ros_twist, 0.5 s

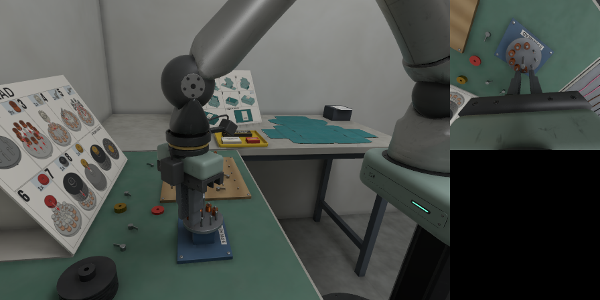R 589 102 871, 0 0 -100, -66 75 0, 17. Base. Camera 588 476 1133, -14 -93 -35, -99 14 4

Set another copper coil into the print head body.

twist: {linear: {x: -0.003, y: -0.024, z: 0.070}, angular: {x: 0.00, y: 0.00, z: 0.03}}
gripper: {position: 0.022}
cmd_vel: {linear: {x: 0.000, y: 0.000}, angular: {z: 0.000}}
